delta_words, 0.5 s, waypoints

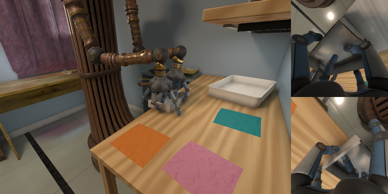R 65 360 681, -3 100 -5, 59 6 81, 3, tips 0 -13 174, 119 0 176, 0 10 173, -120 0 176. L 161 352 812, -18 96 -23, 56 29 77, 32, tips 0 31 176, 80 -1 178, 0 -20 179, -81 -1 179. Base. Camera 1178, -1 40 92, 100 4 0

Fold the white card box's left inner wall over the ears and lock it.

R up 2 near 1 tipaway 2 tipright 1 close 3t500520486i497500501m500474480r504500502 L left 1 down 7 tipnear 1 tipleft 1 open 6t500506503i494501500m500500500r509502500 B500500500
